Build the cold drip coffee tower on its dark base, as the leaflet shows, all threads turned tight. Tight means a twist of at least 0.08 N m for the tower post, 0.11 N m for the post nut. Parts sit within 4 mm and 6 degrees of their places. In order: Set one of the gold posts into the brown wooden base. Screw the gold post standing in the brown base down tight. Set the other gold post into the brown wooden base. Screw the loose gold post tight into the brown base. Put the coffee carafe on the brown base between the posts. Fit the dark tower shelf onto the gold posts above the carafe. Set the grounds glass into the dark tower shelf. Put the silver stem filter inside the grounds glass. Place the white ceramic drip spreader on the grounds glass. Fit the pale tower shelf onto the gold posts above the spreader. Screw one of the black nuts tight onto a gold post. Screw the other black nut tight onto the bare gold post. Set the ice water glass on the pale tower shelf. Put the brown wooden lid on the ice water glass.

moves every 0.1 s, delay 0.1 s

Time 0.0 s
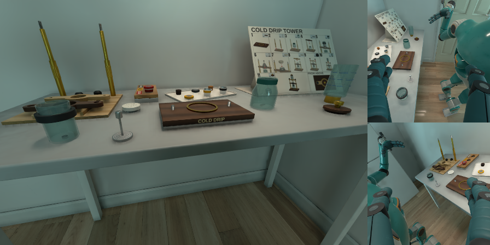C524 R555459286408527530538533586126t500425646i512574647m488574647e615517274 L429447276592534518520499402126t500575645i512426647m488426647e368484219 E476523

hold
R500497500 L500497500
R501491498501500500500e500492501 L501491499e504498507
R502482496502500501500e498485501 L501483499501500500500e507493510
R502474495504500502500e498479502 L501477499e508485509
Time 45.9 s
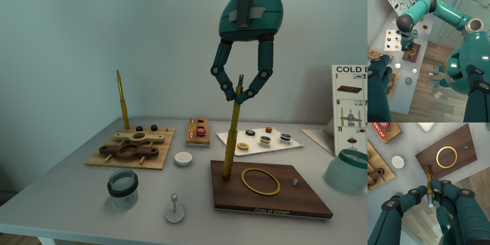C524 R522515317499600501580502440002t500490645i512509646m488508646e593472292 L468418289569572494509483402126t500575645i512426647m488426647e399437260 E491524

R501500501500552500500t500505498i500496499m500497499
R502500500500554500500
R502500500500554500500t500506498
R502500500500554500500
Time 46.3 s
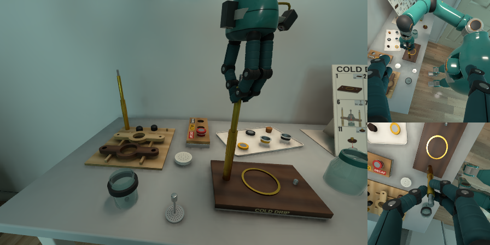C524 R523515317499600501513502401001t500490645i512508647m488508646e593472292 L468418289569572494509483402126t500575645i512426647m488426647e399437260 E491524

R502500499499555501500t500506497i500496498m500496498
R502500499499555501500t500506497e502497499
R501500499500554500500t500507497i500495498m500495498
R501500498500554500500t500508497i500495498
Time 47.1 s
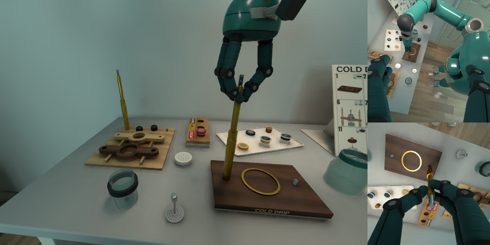C524 R524515316499600501400499493000t500491645i512508646m488508646e594472292 L468418289569572494509483402126t500575645i512426647m488426647e399437260 E491524

R499500498500554500500e500497500
R499499498500555500500
R499499498500555500500
R499500499499554501500
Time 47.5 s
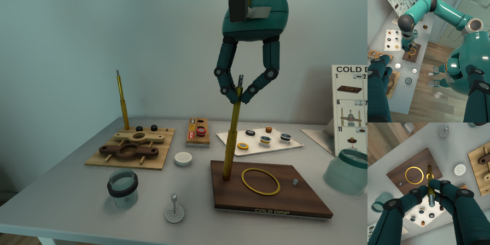C524 R524515316499600501427499568000t500491645i512508646m488508646e594471292 L468418289569572494509483402126t500575645i512426647m488426647e399437260 E491524

R498500499500554501500
R498500499500554500500
R498500500500554500500
R498500500500555500500e499497501
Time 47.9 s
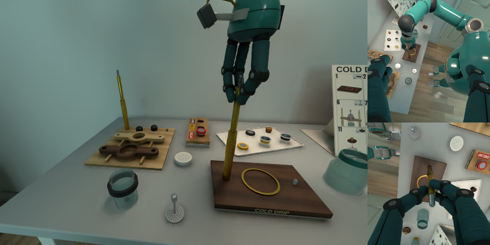C524 R523516315499600501499499600000t500491645i512509646m488508646e594472292 L468418289569572494509483402126t500575645i512426647m488426647e399437260 E491524

R498500501500555500500
R499499501500554501500
R499499501500554501500
R499500501500554500500t500507497
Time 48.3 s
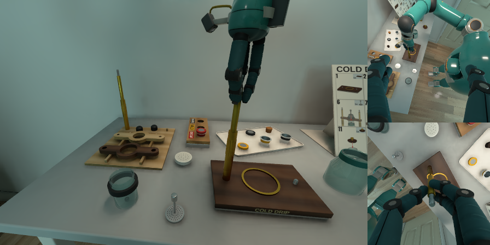C524 R522515316499600501573500569000t500491645i512509646m488507646e594472292 L468418289569572494509483402126t500575645i512426647m488426647e399437261 E491524

R499500502499554500500t500503498i500498499m500498499
R500500502500547501500t500497500i500503500m500504500
R501500500500510500500t500492500i500507500m500508500
R501500499500469500500t500492500i500507500m500508500e501496500
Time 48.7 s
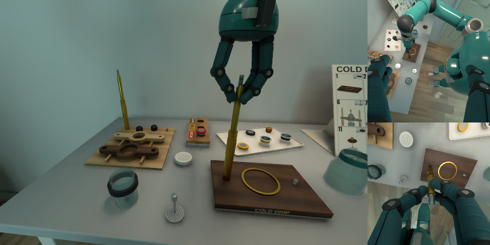C524 R522515316499600501598501522006t500488645i512511646m488511646e593472293 L468418289569572494509483402126t500575645i512426647m488426647e399437261 E491524

R500500499500449500500i500506500m500506500
R501500499500446500500t500498500i500503500
R501500498500446500500i500501500m500501500
R501500499501446500500
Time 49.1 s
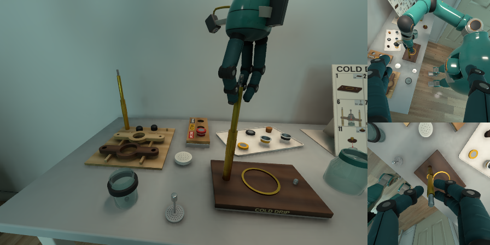C524 R522515316499600500554500584017t500483645i512516646m488516646e594471292 L468418289569572494509483402126t500575645i512426647m488426647e399437261 E491524

R502500499501446500500
R502500499500446499500
R501500500500445499500
R501500501500445500500e501497499
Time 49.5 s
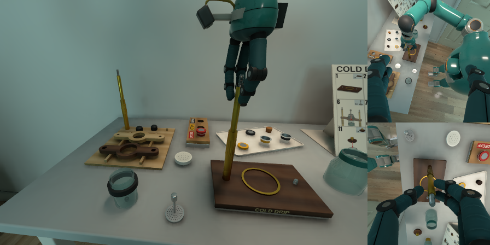C524 R523515315499600501485499599017t500483645i512516646m488516646e594472292 L468418289569572494509483402126t500575645i512426647m488426647e399437261 E491524

R501500501500446500500
R501499501500446500500
R501501501500446500500
R501500502501446500500
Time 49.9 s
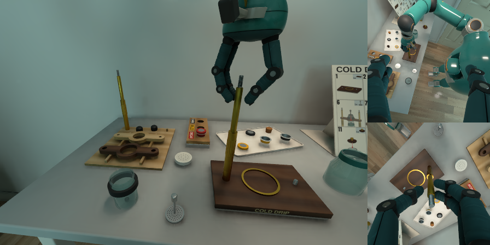C524 R524516316499600501412499548017t500483645i512516646m488516646e594472292 L468418289569572494509483402126t500575645i512426647m488426647e399437260 E491524

R501500502501446500500
R500500501500445499500
R500500501500445499500
R499500502500446500500
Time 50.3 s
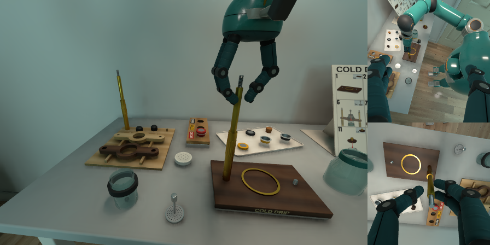C524 R524516316499600501405500469017t500483645i512516646m488516646e594472292 L468418289569572494509483402126t500575645i512426647m488426647e399437260 E491524

R499500502500446500500e500497500
R499500501501446500500
R499499501501446500500
R499500500500446500500
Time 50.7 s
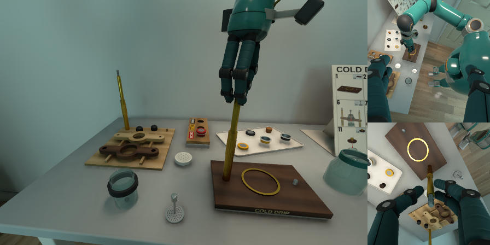C524 R523516317499600501457501410017t500483645i512516646m488516646e594472292 L468418289569572494509483402126t500575645i512426647m488426647e399437260 E491524

R498500500500445499500
R498500500500445499500t500504500i500496500m500497500
R498500500500446500500t500505500m500496500
R499500500500446500500t500505500i500495500m500496500
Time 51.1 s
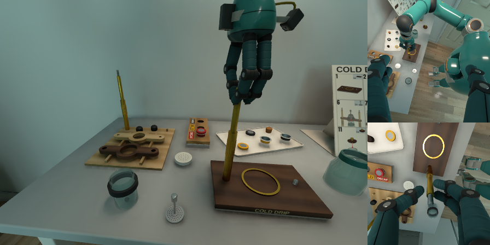C524 R523515317499600501537501407012t500485645i512514646m488514646e593472292 L468418289569572494509483402126t500575645i512426647m488426647e399437260 E491524

R499500499501446500500t500505500i500495500m500496500
R499500499501449500500t500505500i500495500m500496500e501497500
R500500499500468500500t500505500i500495500m500496500
Rt500499500i500501500m500496500
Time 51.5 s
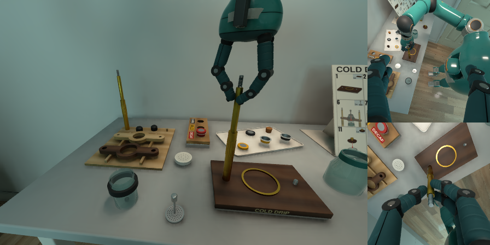C524 R522515317499600501587502451003t500490646i512510647m488510647e593471292 L468418289569572494509483402126t500575645i512426647m488426647e399437260 E491524

Rt500503499i500498499m500499500
Rt500506497i500496498m500498499
R500500500500504500500t500507497
R500500500500523500500
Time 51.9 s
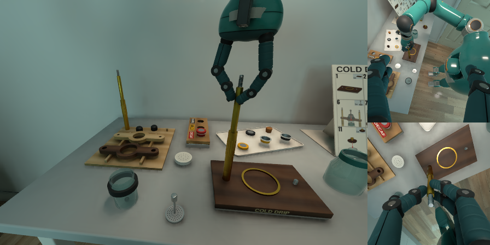C524 R522515317499600501587502450002t500490646i512509646m488509647e593471292 L468418289569572494509483402126t500575645i512426647m488426647e399437260 E491524

R501500501500543500500i500496499m500497499
R501500501500552500500t500506498
R502500500500554500500m500497498
R502500500500554501500t500507497i500496498
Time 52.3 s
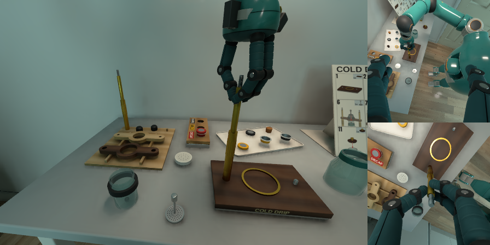C524 R523515317499600501532501405001t500490646i512508646m488509646e593472292 L468418289569572494509483402126t500575645i512426647m488426647e399437260 E491524

R502500500500554501500e502497499
R502500499499554500500i500495498m500497499
R502500499499554500500t500507497m500496499
R501500499500555500500t500508497
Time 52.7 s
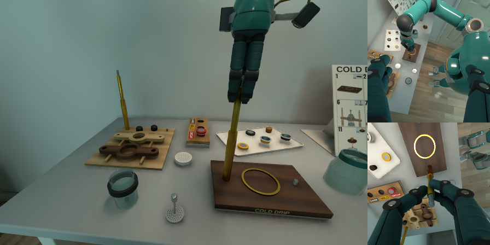C524 R523516317499600501454500411000t500491645i512508646m488509646e594471292 L468418289569572494509483402126t500575645i512426647m488426647e399437260 E491524

R501499498500555500500
R501500498500554500500
R500500498500554501500
R500500498500554501500e501497500
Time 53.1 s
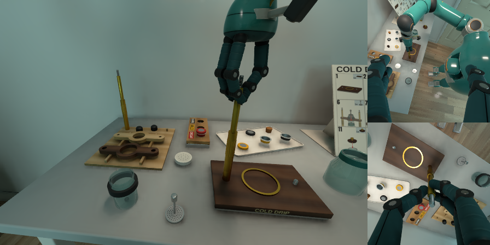C524 R524516317499600501404500473000t500491646i512508646m488509646e594472292 L468418289569572494509483402126t500575645i512426647m488426647e399437260 E491524

R500500498499555500500
R499500498499554500500
R499500498500554501500
R499500498500554501500
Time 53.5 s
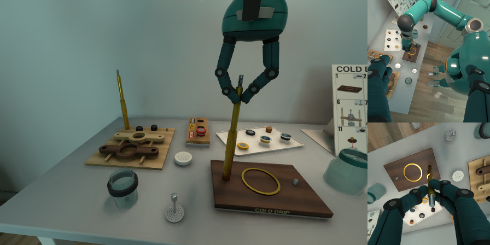C524 R524515316499600501415499552000t500491645i512508646m488509646e595472292 L468418289569572494509483402126t500575645i512426647m488426647e399437261 E491524

R498500499500555500500
R498500499500555500500
R498499500500554500500e499497500
R498500500500554500500
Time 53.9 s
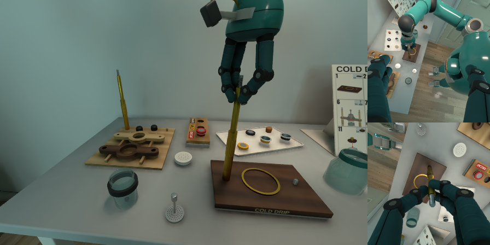C524 R523516315499600501480499598000t500492645i512507646m488509646e594472292 L468418289569572494509483402126t500575645i512426647m488426647e399437260 E491524

R498500501500554501500
R499500501500555501500
R499499501500555500500
R499499502500554500500
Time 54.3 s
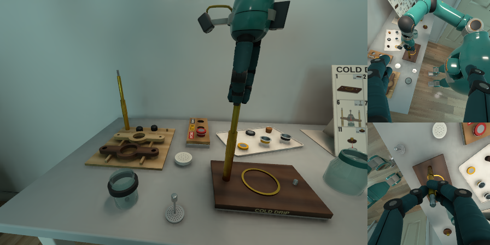C524 R522516315499600501557500582000t500492645i512504645m488510647e593472292 L468418289569572494509483402126t500575645i512426647m488426647e399437260 E491524

R500499502500554500500t500506497e500497500
R501499502500555500500t500501498i500505500m500498498
R501499502500548500500t500491500i500513502m500506500
R502500500500513500500t500485501i500519503m500511500
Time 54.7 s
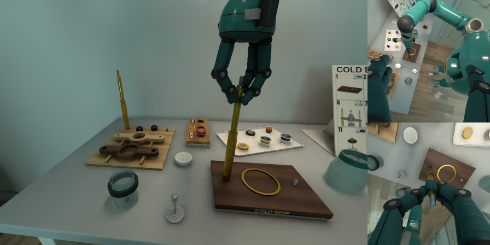C524 R522516316499600501598501518002t500490645i512505644m488512647e593472292 L468418289569572494509483402126t500575645i512426647m488426647e399437260 E491524

R502500499500475500500t500486501i500518503m500510500
R501500498500457500500i500513501m500507500
R501500499500454500500t500497500i500505500
R501500499500454500500i500501500m500501500
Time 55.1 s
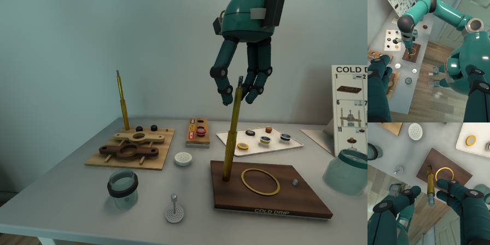C524 R522516316499600501577500564029t500477646i512523647m488522647e593472292 L468418289569572494509483402126t500575645i512426647m488426647e399437260 E491524

R501500499500454500500i500499500
R501500499500454500500
R501500499500457500500e502497500
R501500500500474500500
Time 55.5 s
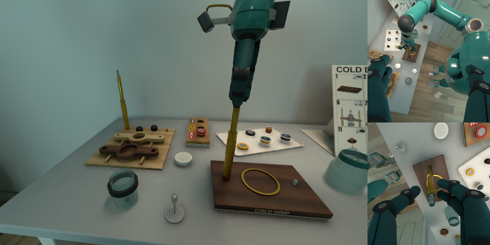C524 R523516315499600501520500598029t500477646i512522647m488522647e594472292 L468418289569572494509483402126t500575645i512426647m488426647e399437260 E491524

R500500500500491500500
hold
hold
R501501500500499504500t500496500i500504500m500504500
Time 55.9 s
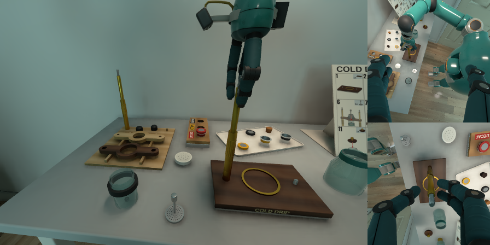C524 R523515315499600501512500599029t500477646i512522647m488522647e594471292 L468418289569572494509483402126t500575645i512426647m488426647e399437261 E491524

R501501501501498508500t500493500i500507500m500507500
R502502501501496512500
R502503501500495515500
R503503502500495517500
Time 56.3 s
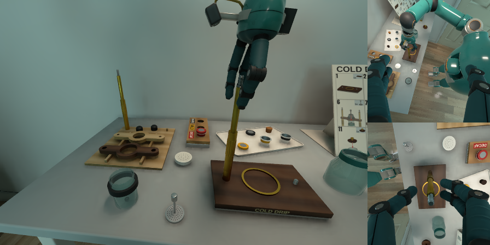C524 R523516316482598500506501600042t500470646i512529647m488528647e602475288 L468418289569572494509483402126t500575645i512426647m488426647e399437261 E491524

R503502502501495518500
R502503501501495518500
R501503501500494518500
R502503501500494518500
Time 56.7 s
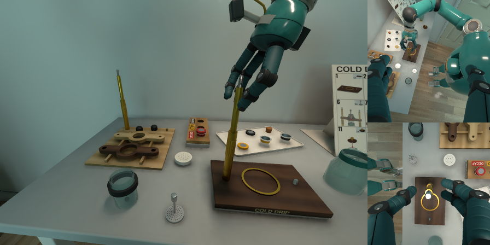C524 R523517316456590498498501600043t500470646i512529647m488529647e612480280 L468418289569572494509483402126t500575645i512426647m488426647e399437261 E491524

R502504502500495518500
R502505501500495518500
R502507501500494517500
R501513501499494517500
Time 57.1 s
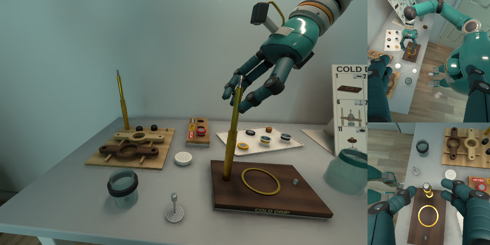C524 R523519317434575493489500599043t500470646i512529647m488529647e618488272 L468418289569572494509483402126t500575645i512426647m488426647e399437261 E491524

R500518502498493517500
R501523502497492517500
R501527501497492517500
R501530500496492517500
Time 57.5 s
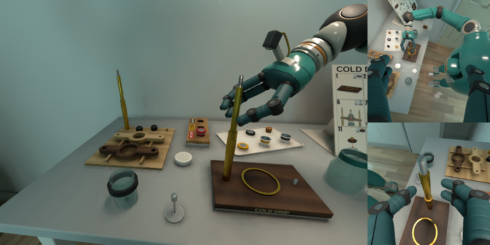C524 R523528317419555482478500598043t500470646i512529647m488529647e617501268 L468418289569572494509483402126t500575645i512426647m488426647e399437261 E491524

R501529501496492516500
R501528501496492515500
R500526501497493514500
R500521501498494512500
